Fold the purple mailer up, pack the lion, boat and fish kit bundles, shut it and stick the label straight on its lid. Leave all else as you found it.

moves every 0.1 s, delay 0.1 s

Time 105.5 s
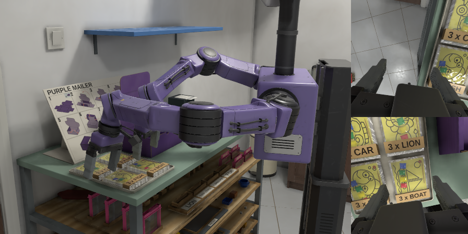C515 R474618558488597521552488585094e529544611 L443617510476597501553513584094e514559449

R498530495 L504532500
R497513495 L503514503
R498503495 L504502505
R499499496 L504499505
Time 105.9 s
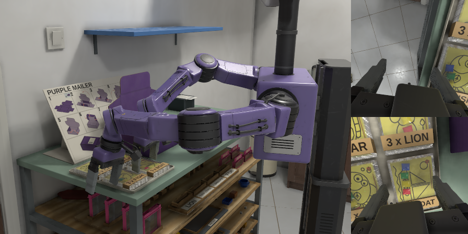C515 R473629556489597521552488585094e527550609 L444629510476597501553512584094e514562449

hold
L501500502
L501500501
R500499498
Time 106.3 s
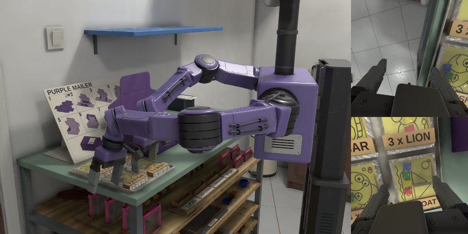C515 R473629555489597522552487584093e527550607 L445629511476597500553513584093e514562449

hold
L501498502
R500493498 L501493502
R502486501 L502486505
R510478513 L511479517e499494502
